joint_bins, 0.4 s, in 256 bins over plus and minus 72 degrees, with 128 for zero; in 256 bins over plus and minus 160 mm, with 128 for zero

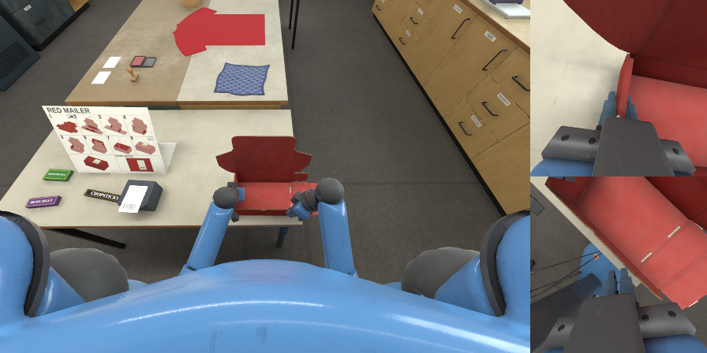R joints -9 -13 134 21 -112 -34, 336 -98 900, 7 35 -93, 80 -58 -16, 9. L joints -19 -12 116 -10 -75 19, 456 127 826, 52 0 -86, 0 -100 0, 13. Torso joints 674. Base. Head 0 60. Camera 95 0 1583, 50 0 -87, 0 -100 0

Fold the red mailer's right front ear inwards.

149 112 126 125 147 154 1 128 128 128 128 128 128 12 128 128 128 128 128 128
